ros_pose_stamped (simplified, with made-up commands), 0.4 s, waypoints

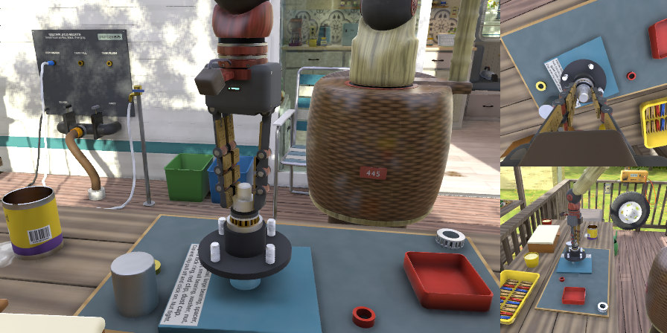R 634 -183 173, 0 0 -100, 14 99 0, 32. Camera 1137 -26 400, -90 -27 -34, -28 96 -1
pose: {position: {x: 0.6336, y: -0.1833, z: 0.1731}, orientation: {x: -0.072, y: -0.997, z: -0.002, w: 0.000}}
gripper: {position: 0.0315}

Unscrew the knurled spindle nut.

pose: {position: {x: 0.6341, y: -0.1837, z: 0.1788}, orientation: {x: 0.152, y: -0.988, z: -0.002, w: 0.002}}
gripper: {position: 0.0218}
